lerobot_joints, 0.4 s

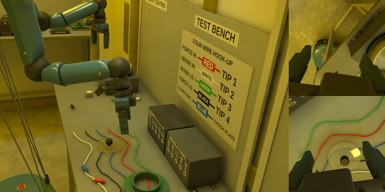R joints 50 4 102 2 -99 -13, 344 -523 104, 10 -7 -99, -60 -80 -1, 94. L joints -7 31 79 0 -111 17, 606 155 196, 0 0 -100, 17 -98 0, 94. Torso joints 821. Base. Camera -222 -1378 709, 54 72 -43, 81 -58 5
{"right_j1.pos": 50.5, "right_j2.pos": 4.1, "right_j3.pos": 101.6, "right_j4.pos": 2.1, "right_j5.pos": -98.8, "right_j6.pos": -13.0, "right_grip.pos": 100, "left_j1.pos": -6.5, "left_j2.pos": 31.2, "left_j3.pos": 79.3, "left_j4.pos": 0.2, "left_j5.pos": -110.6, "left_j6.pos": 16.6, "left_grip.pos": 100, "t1.pos": 820.8, "forward.pos": 0.0, "left.pos": 0.0, "turn_left.pos": 0.0}

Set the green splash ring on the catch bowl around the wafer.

{"right_j1.pos": 63.0, "right_j2.pos": 10.8, "right_j3.pos": 90.3, "right_j4.pos": 2.8, "right_j5.pos": -93.0, "right_j6.pos": -16.7, "right_grip.pos": 100, "left_j1.pos": -6.6, "left_j2.pos": 31.2, "left_j3.pos": 79.3, "left_j4.pos": 0.2, "left_j5.pos": -110.6, "left_j6.pos": 16.7, "left_grip.pos": 100, "t1.pos": 820.8, "forward.pos": 0.0, "left.pos": 0.0, "turn_left.pos": 0.0}
